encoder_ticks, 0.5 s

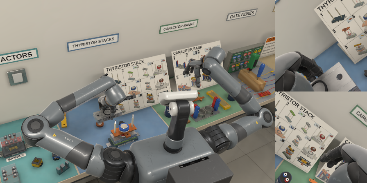R joints 11 84 29 129 86 -96 39, 461 -352 320, 0 0 -100, 100 0 0, 96, tips 17 -13 122, 29 106 123, 6 107 125, -18 107 121. L joints 88 76 -63 125 -105 86 -102, 464 103 209, 0 -1 -100, -99 -13 0, 50, tips 16 -14 124, 27 -80 125, 6 -80 124, -14 -43 56. Torso joints 620. Base. Camera -465 414 1126, 70 -35 -62, -39 -92 7
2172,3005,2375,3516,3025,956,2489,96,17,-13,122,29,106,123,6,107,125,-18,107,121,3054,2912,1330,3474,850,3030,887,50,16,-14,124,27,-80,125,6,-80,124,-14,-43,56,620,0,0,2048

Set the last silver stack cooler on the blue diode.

2172,3004,2377,3517,3025,955,2489,96,17,-13,122,29,106,124,6,107,125,-18,107,121,3091,2770,1311,3428,818,3084,961,35,19,-45,117,26,-63,122,6,-65,120,-13,-43,56,620,0,0,2048
